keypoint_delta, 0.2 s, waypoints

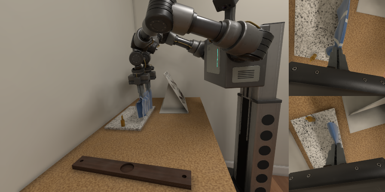R 14 174 979, 3 99 10, 96 0 -27, 2. L -29 173 822, 6 98 17, 96 -1 -26, 2. Base. Camera 339, -2 21 98, 100 8 0

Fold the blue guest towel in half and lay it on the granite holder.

R500500500496500502504500499 L500500500504500498496500501 B500500500
